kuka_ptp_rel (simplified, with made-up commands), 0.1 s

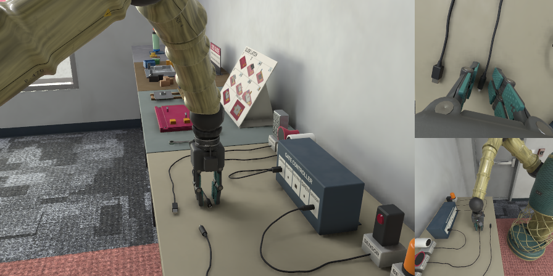R joints 125 -1 32 94 -38 -43 156, 747 69 22, 0 0 -100, 97 -26 0, 31. Torso joints 611. Base. Camera 331 -754 557, 42 83 -37, 89 -45 -1

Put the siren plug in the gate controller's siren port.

; hold
